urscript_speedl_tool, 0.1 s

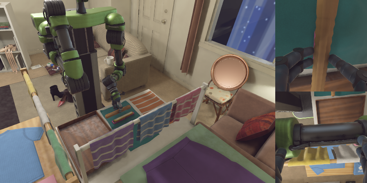R -403 405 897, 0 100 0, 61 0 -80, 126, tips 0 -75 146, 12 74 147, -12 74 147. L -104 913 986, 17 96 -23, 58 -29 -77, 26, tips 0 22 145, 12 -21 147, -12 -21 147. Base. Camera 1004, 3 59 80, 100 -5 0

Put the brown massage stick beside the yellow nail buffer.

speedl(in_tool([0.000, 0.000, 0.000, 0.00, 0.00, 0.00]), a=5) # right
rq_move(0) # right
set_thumb([0.000, 0.000, 0.000]) # right
set_index([0.000, 0.000, 0.000]) # right
set_middle([0.000, 0.000, 0.000]) # right
speedl(in_tool([0.050, -0.050, 0.045, 0.00, 0.00, 0.00]), a=5) # left
rq_move(232) # left
set_thumb([0.000, 0.000, 0.000]) # left
set_index([0.000, 0.000, 0.000]) # left
set_middle([0.000, 0.000, 0.000]) # left
set_base([0.000, 0.000, 0.00])
